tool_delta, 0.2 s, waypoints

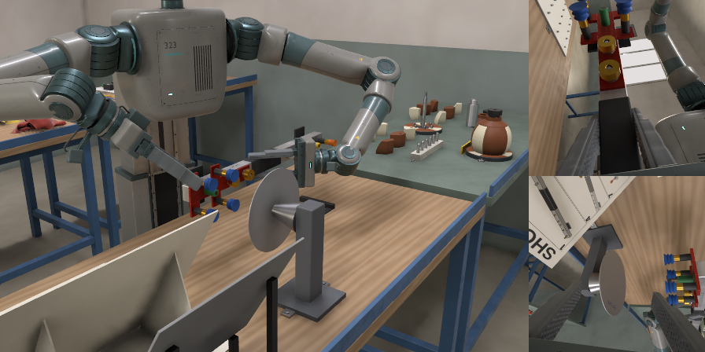R -154 346 986, 68 66 31, -44 3 90, 100. L -33 458 1372, -99 0 -16, 0 -100 0, 43. Base. Camera 648, 0 33 94, 100 1 0

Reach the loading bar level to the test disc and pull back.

R499500500500500500500 L455502541500498500490 B500500500
